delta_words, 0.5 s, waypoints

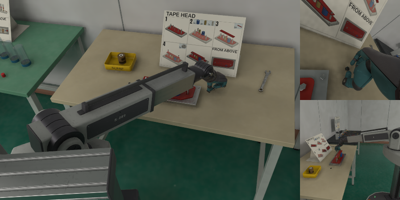R 224 1050 1082, -1 100 0, 76 1 65, 8, tips 17 28 104, 18 66 105, 7 36 87, -9 32 78, -18 32 70. Base. Camera 1058, -7 71 70, 100 10 0

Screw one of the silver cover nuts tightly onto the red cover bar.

R down 8 tipaway 0 close 2t500501500i500500500m499500500r500499499l500500500
